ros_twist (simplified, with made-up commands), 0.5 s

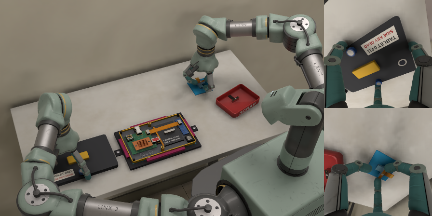R 579 -181 18, 0 0 -100, 99 -16 0, 33, tips 0 -24 132, 22 12 132, -21 12 132. L 515 368 14, 0 0 -100, 16 99 0, 142, tips 0 80 146, 71 -42 146, -72 -42 145. Base. Camera -311 568 1081, 58 -38 -72, -53 -85 1

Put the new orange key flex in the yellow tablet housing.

right_twist: {linear: {x: 0.000, y: 0.000, z: 0.000}, angular: {x: 0.00, y: 0.00, z: 0.00}}
right_gripper: {position: 0.013}
right_thumb: {thumb_x: 0.000, thumb_y: 0.004, thumb_z: -0.002}
right_index: {index_x: -0.010, index_y: -0.006, index_z: -0.005}
right_middle: {middle_x: 0.010, middle_y: -0.004, middle_z: -0.005}
left_twist: {linear: {x: 0.000, y: 0.000, z: 0.000}, angular: {x: 0.00, y: 0.00, z: 0.00}}
left_gripper: {position: 0.133}
left_thumb: {thumb_x: 0.000, thumb_y: 0.000, thumb_z: 0.000}
left_index: {index_x: 0.000, index_y: 0.000, index_z: 0.000}
left_middle: {middle_x: 0.000, middle_y: -0.002, middle_z: 0.000}
cmd_vel: {linear: {x: 0.000, y: 0.000}, angular: {z: 0.000}}
